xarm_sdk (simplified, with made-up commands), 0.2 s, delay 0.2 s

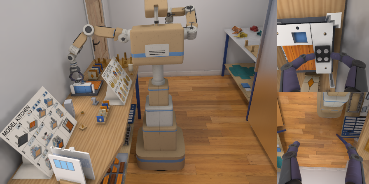R 391 -119 268, 0 0 -100, 0 100 0, 126, tips 0 -74 146, 0 74 147. L -96 722 99, 2 -2 -100, -1 100 -2, 37, tips 0 27 130, 0 -27 131. Base. Camera -1853 -17 959, 87 10 -49, 8 -99 -7
right.set_servo_cartesian([391.0, -119.5, 268.1, -179.8, -0.1, -180.0])
right.set_gripper_position(850)
right.move_thumb(0.0, -74.4, 146.1)
right.move_index(0.0, 73.6, 146.7)
left.set_servo_cartesian([-96.1, 722.2, 99.3, -179.0, 1.0, -179.6])
left.set_gripper_position(251)
left.move_thumb(0.0, 27.2, 130.1)
left.move_index(0.0, -26.6, 131.1)
base.move(0.0, 0.0, 0.0)

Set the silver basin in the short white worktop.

right.set_servo_cartesian([391.3, -119.7, 268.0, -179.9, -0.1, -180.0])
left.set_servo_cartesian([-95.7, 722.8, 105.2, -179.1, 1.0, -179.7])
left.set_gripper_position(276)
left.move_thumb(0.0, 29.1, 130.1)
left.move_index(0.0, -28.9, 131.1)
base.move(0.1, 0.0, 0.0)
